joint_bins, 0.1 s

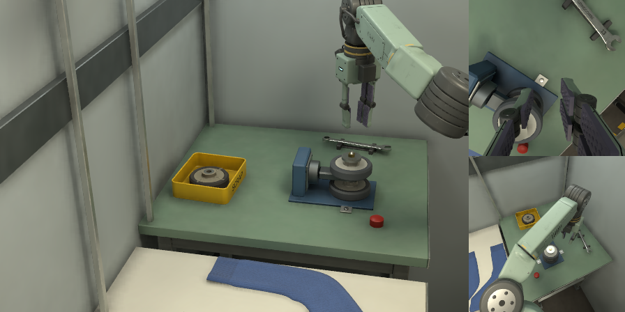R joints -27 114 79 93 65 99 -10, 677 -208 142, 0 1 -100, -87 -49 0, 32. Torso joints 606. Camera 726 1209 766, 14 -88 -45, -99 -14 -3

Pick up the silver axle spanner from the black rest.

133 130 130 126 127 126 112 68 128
